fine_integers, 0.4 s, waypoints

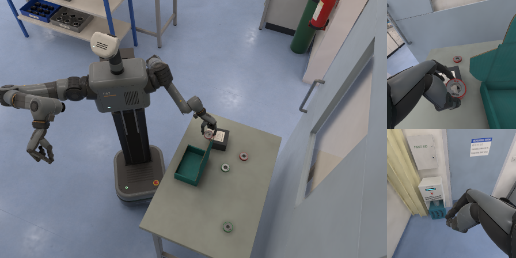R 499 -306 578, 52 36 -77, 56 -83 -1, 0, tips 15 37 123, 24 48 124, 6 44 69, -13 41 61. L 192 478 123, 40 -13 -91, -20 -98 5, 30, tips 16 -15 124, 26 -79 125, 6 -45 64, -13 -42 57. Base. Camera 1178 103 1712, -54 15 -83, 20 98 5
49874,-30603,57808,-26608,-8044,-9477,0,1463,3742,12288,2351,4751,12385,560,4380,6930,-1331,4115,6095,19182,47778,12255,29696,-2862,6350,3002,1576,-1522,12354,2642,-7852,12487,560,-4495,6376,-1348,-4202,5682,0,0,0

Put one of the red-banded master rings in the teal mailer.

49956,-30638,57773,-26598,-8049,-9476,96,1558,4044,12202,2364,4906,12345,560,4380,6919,-1316,4120,6225,24676,39542,11255,29603,-2915,6379,1460,2086,-4150,11835,2441,-5292,11872,560,-4399,6500,-1337,-4204,5676,39,0,9
